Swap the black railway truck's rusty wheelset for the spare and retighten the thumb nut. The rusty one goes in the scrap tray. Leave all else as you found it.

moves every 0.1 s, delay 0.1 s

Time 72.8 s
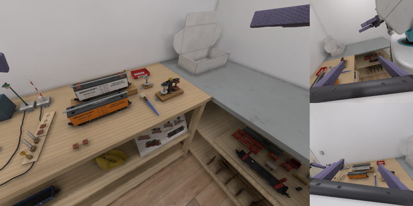C542 R535502303431518570570539559128e639538244 L462518269583532546547507412128e377565249

R501500500 B500500464
B500500456
R501500499 L501500500 B500500449
B500500442
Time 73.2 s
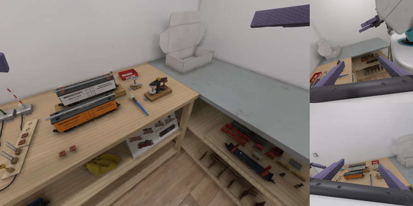C542 R535501309432518571571539558128e637537249 L460517277584532545545507411128e375564259

B500500435
B500500430
B500500426
R501500500 B500500424
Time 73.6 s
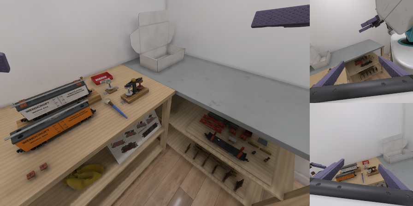C541 R534504310433518572572539557128e635540247 L459520279584532543544507410128e374567261

B500500422
B500500421
B500500422
B500500423
